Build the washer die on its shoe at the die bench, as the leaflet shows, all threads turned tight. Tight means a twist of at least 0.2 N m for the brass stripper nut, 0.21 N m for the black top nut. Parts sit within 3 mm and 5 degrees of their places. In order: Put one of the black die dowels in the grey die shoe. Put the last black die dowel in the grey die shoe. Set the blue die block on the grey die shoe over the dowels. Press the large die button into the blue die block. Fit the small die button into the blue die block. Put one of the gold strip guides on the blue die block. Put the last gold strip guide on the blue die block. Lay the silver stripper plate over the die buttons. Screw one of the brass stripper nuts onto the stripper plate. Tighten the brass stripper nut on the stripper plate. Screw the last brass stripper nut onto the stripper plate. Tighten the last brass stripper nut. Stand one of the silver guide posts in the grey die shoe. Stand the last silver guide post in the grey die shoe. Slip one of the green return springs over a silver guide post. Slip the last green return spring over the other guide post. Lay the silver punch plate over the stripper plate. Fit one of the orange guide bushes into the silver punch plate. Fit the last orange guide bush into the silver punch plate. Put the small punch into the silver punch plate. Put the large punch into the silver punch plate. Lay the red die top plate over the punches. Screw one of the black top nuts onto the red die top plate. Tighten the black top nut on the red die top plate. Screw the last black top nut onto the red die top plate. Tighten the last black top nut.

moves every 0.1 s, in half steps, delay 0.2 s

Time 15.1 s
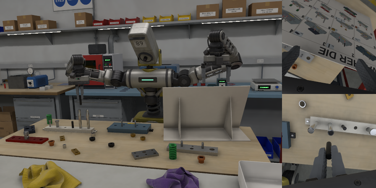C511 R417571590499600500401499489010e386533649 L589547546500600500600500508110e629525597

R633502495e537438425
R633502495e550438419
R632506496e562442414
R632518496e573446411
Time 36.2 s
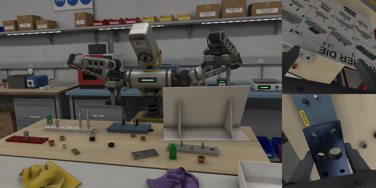C511 R468580585499600499470499405059e403518616 L589547546500600500600500508110e628525597

R544578498500494497500e536524448
R520562501e517524468 L499500501
R507538502e509516483
R503518503501500499500e505508493
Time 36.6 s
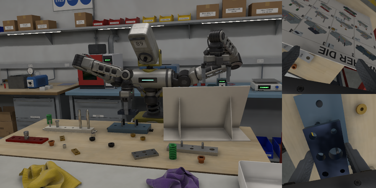C511 R478596584500600499475499403059e412521604 L589547546500600500600500508110e628525597

hold
hold
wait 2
R501500499
R501504499
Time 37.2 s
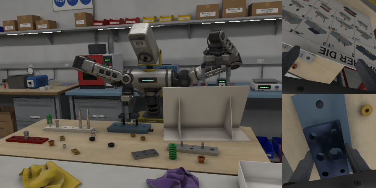C511 R479598585500600500475500403059e412522603 L589547546500600500600500508110e629525597

R501506501
R501506501
R500506500
R500506500
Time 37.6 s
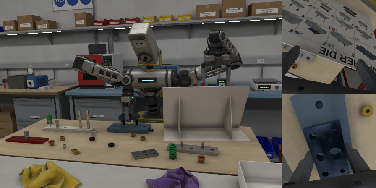C511 R479600585500600500475500403059e412523602 L589547546500600500600500508110e629525597

R500506500
R500506500
R500506500
R500508500
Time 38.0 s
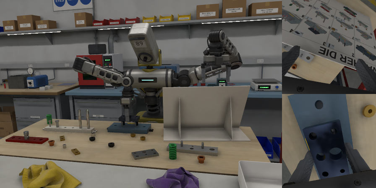C511 R479602584500600500475500403059e413524601 L589547546500600500600500508110e629525597

R501508501
R501506501
R500506500
R500506500
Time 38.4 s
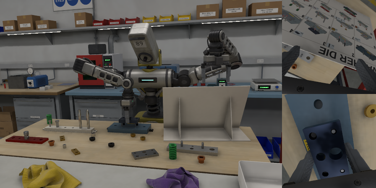C511 R479605584500600500475500403059e413526600 L589547546500600500600500508110e629525597

R500506500
R500506500
R500506500
R500506500
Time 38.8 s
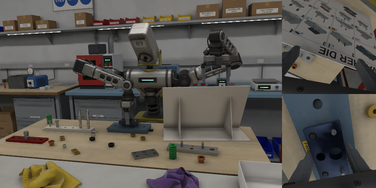C511 R479608584500600500475500403059e413527599 L589547546500600500600500508110e629525597

R500506500
R500506500
R501508501
R501506501
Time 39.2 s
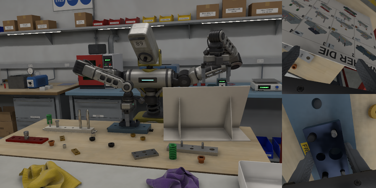C511 R479610584500600500475500403059e413528599 L589547546500600500600500508110e629525597

hold
hold
R500496500
hold
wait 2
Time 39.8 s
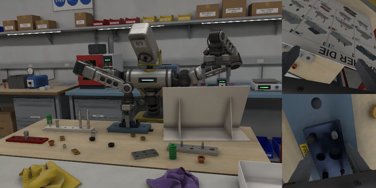C511 R479611584500600500475500403059e413529598 L589547546500600500600500508110e629525597

R500500500500500500510
R500500500500500500508
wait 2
R500496500
R500488500
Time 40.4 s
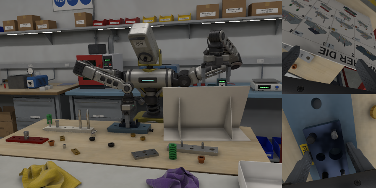C511 R479611584500600500475500403067e413529598 L589547546500600500600500508110e629525597

R500474500
R499452501
R497440500
R489442497500502500500
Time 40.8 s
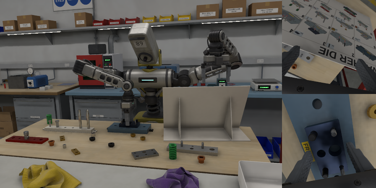C511 R479605584500600500475500403067e413526600 L589547546500600500600500508110e629525597

R469456487500506500470
R440478473500512500500
R417494462500518500500e450512549
R401502457501520501500e448518553
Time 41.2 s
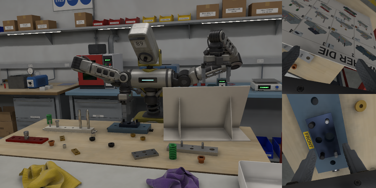C511 R472595582500600500471500404037e406524608 L589547546500600500600500508110e629525597

R394512456501522501500e452522552
R393528454500522500500
R396540454499520501500
R401550457499520501500
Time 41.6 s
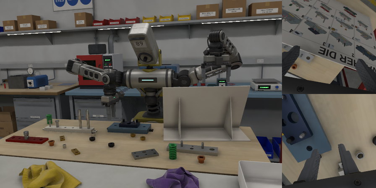C511 R449598572501600500455501411037e396529619 L589547546500600500600500508110e629525597

R418548467500518500500
R446536476500510500500
R474520486499506501500
R490508495
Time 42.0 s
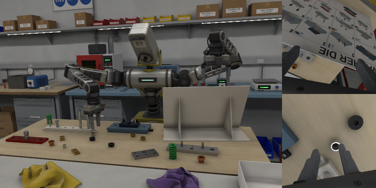C511 R431608565501600500445501417037e392536623 L589547546500600500600500508110e629525597

hold
hold
hold
R501508499
R501518499
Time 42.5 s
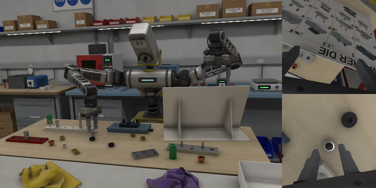C511 R430609565500600500444500417037e391536623 L589547546500600500600500508110e629525597

R501524499
R501522499
R500516500
R500508500500500500463
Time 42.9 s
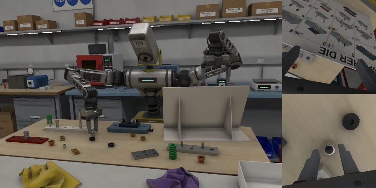C511 R430613564500600500444500417037e392538622 L589547546500600500600500508110e628525597

hold
hold
hold
hold
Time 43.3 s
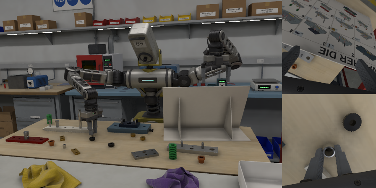C511 R430614564500600500444500417022e392538622 L589547546500600500600500508110e628525597

hold
R500498500
R500486500
R500468500
R504440502e502472509
R513418505e505462509
R540416515
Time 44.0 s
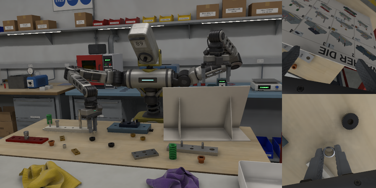C511 R430607565500600500444500417022e392535623 L589547546500600500600500508110e629525597

R570430526
R592458535
R606484542
R613496543e543470452
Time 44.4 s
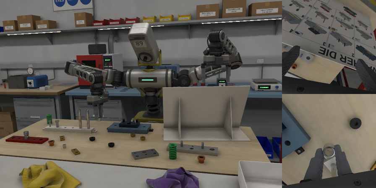C511 R444592569500600500444499417022e395528621 L589547546500600500600500508110e629525597

R614500542e555466447
R607504540e559470446
R592510535e559480449
R563528524
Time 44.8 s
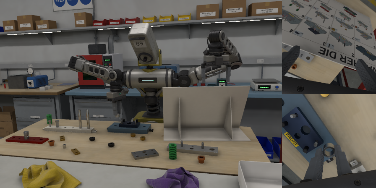C511 R469592578499600500444499417022e406521610 L589547546500600500600500508110e628525597

R535544512
R514542503
R503532503
R500516500
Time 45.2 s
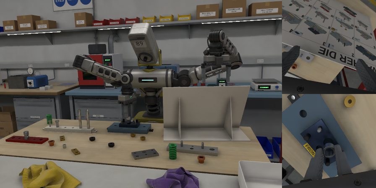C511 R478600581500600500444500417022e413522602 L589547546500600500600500508110e629525597

R500506500
hold
hold
hold
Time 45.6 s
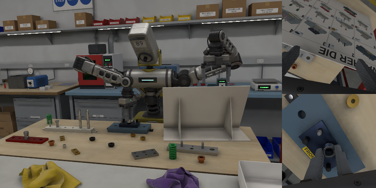C511 R478602582500600500444500417022e413523601 L589547546500600500600500508110e629525597

R499502499
R499504499
R499508499
R500510500
R500510500
R500510500
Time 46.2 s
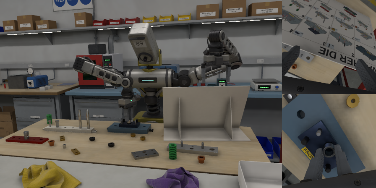C511 R478603581500600500444500417022e413524601 L589547546500600500600500508110e629525597

R500512500
R501514501
R499512501
R500500500
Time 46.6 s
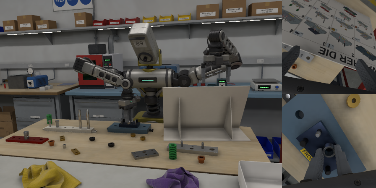C511 R478605581500600499444500417022e413525600 L589547546500600500600500508110e629525597

hold
hold
hold
hold
hold
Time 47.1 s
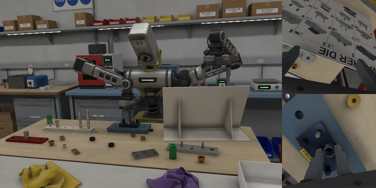C511 R478605581500600500444500417022e413525600 L589547546500600500600500508110e629525597

R499500501500500500510
hold
hold
hold
R500496500
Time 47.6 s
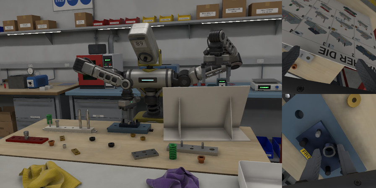C511 R478605582500600500444500417032e413525601 L589547546500600500600500508110e629525597

R501490499
R503486500
R500490500
hold
hold
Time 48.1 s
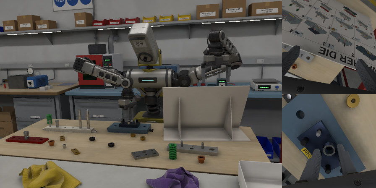C511 R478603581500600500444500417032e413524601 L589547546500600500600500508110e629525597

R500500500500500500480
hold
hold
hold
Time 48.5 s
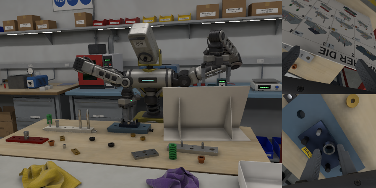C511 R478603581500600500444500417014e413524601 L589547546500600500600500508110e629525597

hold
R500506500
R500512500
R500516500
R501518501
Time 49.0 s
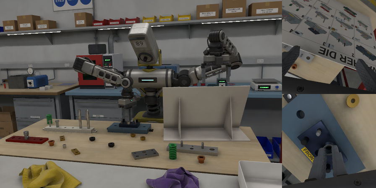C511 R478604581500600500444500417012e413524601 L589547546500600500600500508110e629525597

R500524500
R500528500
R500534500
R499536501
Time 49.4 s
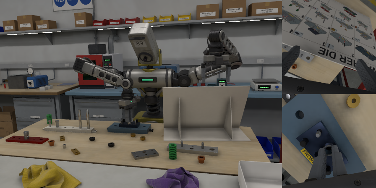C511 R478605581500600499444499417012e413525600 L589547546500600500600500508110e629525597

R499538501
R499538501
R499534501
hold
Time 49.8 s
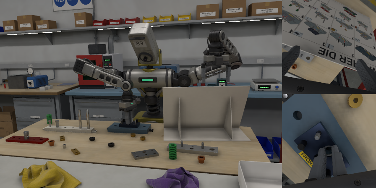C511 R478607581500600499444499417012e413526599 L589547547500600500600500508110e629525597

hold
R499518501
R499502501
R500490500
R500476500
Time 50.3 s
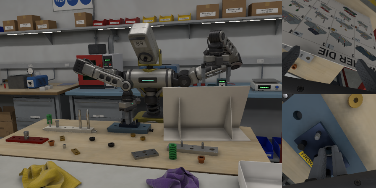C511 R478607581500600500444500417012e413526600 L589548546500600500600500508110e629525597

R499456499
R492444494e490470522
R470456476
R445476458500500500517
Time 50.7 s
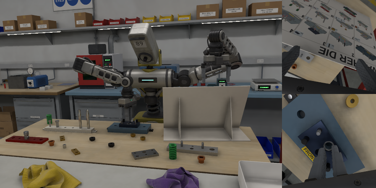C511 R477599581500600500444500417012e412522603 L589547546500600500600500508110e629525597

R422490441
R407498431
R401502428
R402502425
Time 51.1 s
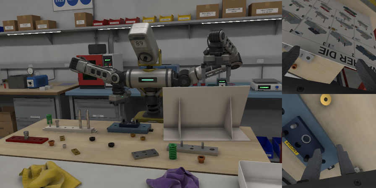C511 R461595569501600500444500417029e403525610 L589547546500600500600500508110e629525597

R400506423e487516509
R399512425
R400520423
R400530423
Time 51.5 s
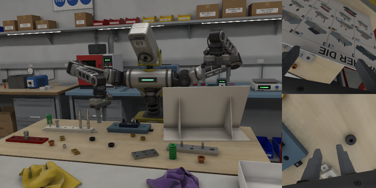C511 R439597553501600500444500417029e399530613 L589547546500600500600500508110e629525597

R403538423
R404540425
R410536428
R420528433
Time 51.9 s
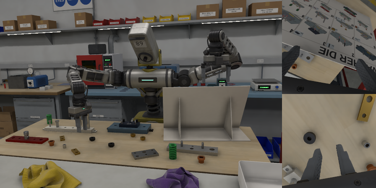C511 R416604537501600500443501418029e401538607 L589547546500600500600500508110e629525597

R443520452
R469512472
R487506485
hold
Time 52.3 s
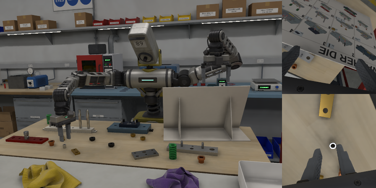C511 R403609527501600500444501417029e408544599 L589547546500600500600500508110e629525597

hold
hold
R504508499
R506518500
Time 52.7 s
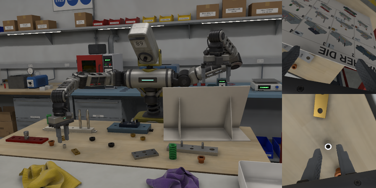C511 R402609527500600500444500417029e408545598 L589547546500600500600500508110e629525597

R504524502
R500522500
R500516500
R501510499500500500471
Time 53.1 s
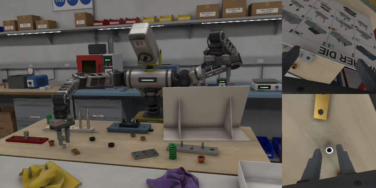C511 R403613527500600500444500417029e408547598 L589547546500600500600500508110e629525597

R500504500
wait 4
R500498500
R500486500
R500466500
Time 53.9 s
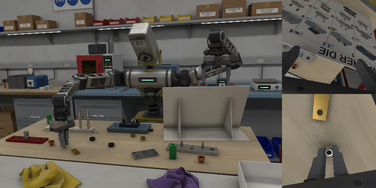C511 R403614527500600500444500417014e408547598 L589547546500600500600500508110e629525597

R506436503
R514414512e492448512
R537416531
R564432552
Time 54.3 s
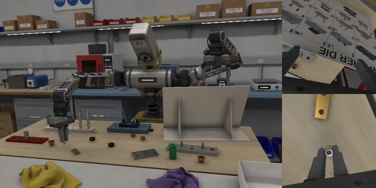C511 R404604527500600499444500417014e407540600 L589547546500600500600500508110e629525597

R582460569
R594486579
R601498584
R601500584
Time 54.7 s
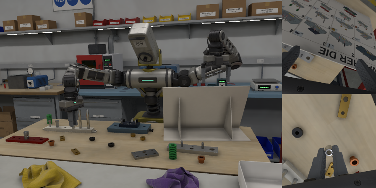C511 R419592539500600499444499417014e400531611 L589547546500600500600500508110e629525597

R602502583e496480517
R602502583e504476507
R601500584
R601500584
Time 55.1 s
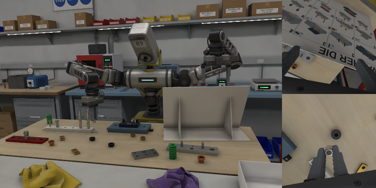C511 R441592557500600499444499417014e399527615 L589547546500600500600500508110e629525597

R602502583
R602502583e539470472
R597504577
R585508569
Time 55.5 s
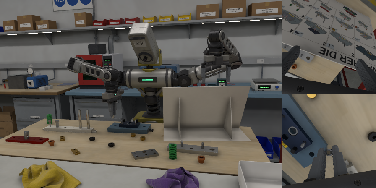C511 R463592575499600499444499417014e404521611 L589547546500600500600500508110e629525597

R560528548
R534544526
R515544511
R506532503
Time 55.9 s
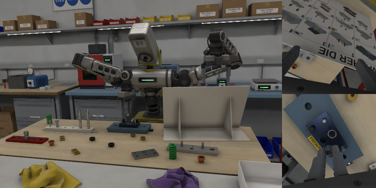C511 R479596587500600500444499417014e413520603 L589547546500600500600500508110e629525597

R501518501
hold
hold
hold
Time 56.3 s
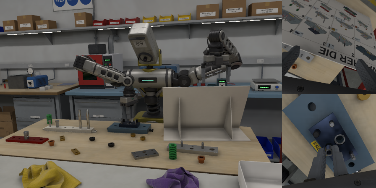C511 R480602588500600500443500418014e414522602 L589547546500600500600500508110e629525597

R500502500
R501504499
R500506500
R500508500
R500510500
